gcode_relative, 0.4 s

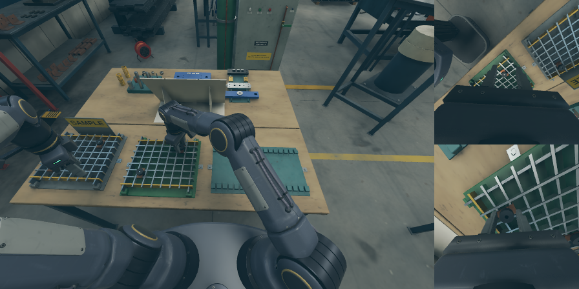R 517 191 67, 0 0 -100, -92 40 0, 41. L 290 444 257, 0 0 -100, 71 70 0, 41. Base. Camera 46 5 723, 60 2 -80, 3 -100 0

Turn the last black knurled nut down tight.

T1 G91 G1 X-0.1 Y0.0 Z0.4 A-0.3 B-0.3 C45.0 S41.3
